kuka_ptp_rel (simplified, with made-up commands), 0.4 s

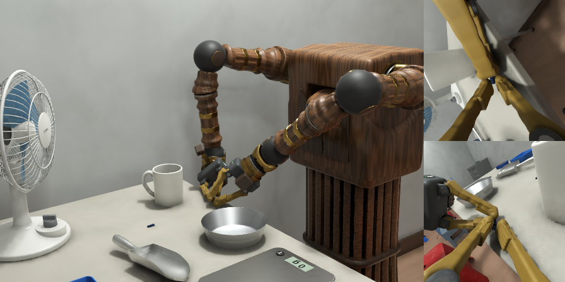R joints 109 0 0 113 -54 82 36, 471 -71 21, 57 80 -19, 55 -54 -64, 6. L joints 102 17 51 112 18 37 20, 487 -39 20, 55 -53 -64, -58 31 -75, 6. Torso joints 241. Camera 1210 1068 567, -52 -80 -28, -83 56 -4

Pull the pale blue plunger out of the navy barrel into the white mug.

R: PTP_REL {A1 0.34, A2 -0.05, A3 0.09, A4 0.22, A5 0.07, A6 -0.11, A7 0.05}
R: GRIP(0.2)
L: PTP_REL {A1 -0.14, A2 0.17, A3 0.19, A4 0.02, A5 -0.07, A6 -0.15, A7 0.17}
L: GRIP(1.6)
